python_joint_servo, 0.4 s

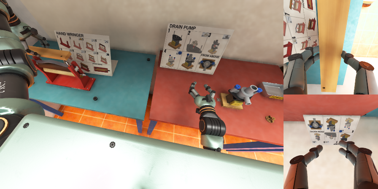R joints -28 4 137 -1 -29 -89, 484 -240 227, 98 1 -20, -3 100 -6, 42, tips 0 -30 146, 12 29 146, -12 29 147. L joints 68 49 37 18 -111 -40, 507 684 296, 0 0 -100, -100 0 0, 49, tips 0 33 145, 12 -33 146, -12 -33 147. Torso joints 749. Base. Camera 118 15 692, 48 9 -87, 19 -98 0
right.servo_j([-0.497, 0.065, 2.387, -0.011, -0.515, -1.560])
right.gripper.move(0.042)
right.move_thumb(0.000, -0.030, 0.146)
right.move_index(0.012, 0.029, 0.146)
right.move_middle(-0.012, 0.029, 0.147)
left.servo_j([1.180, 0.852, 0.650, 0.310, -1.934, -0.701])
left.gripper.move(0.049)
left.move_thumb(0.000, 0.033, 0.145)
left.move_index(0.012, -0.033, 0.146)
left.move_middle(-0.012, -0.033, 0.147)
torso.move(0.749)
base.move(0.000, 0.000, 0.000)

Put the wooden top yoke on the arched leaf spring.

right.servo_j([-0.497, 0.066, 2.388, -0.011, -0.514, -1.560])
right.move_middle(-0.012, 0.030, 0.147)
left.servo_j([1.107, 0.868, 0.689, 0.383, -1.917, -0.677])
left.gripper.move(0.034)
left.move_thumb(0.000, -0.006, 0.128)
left.move_index(0.012, -0.001, 0.136)
left.move_middle(-0.012, -0.001, 0.137)
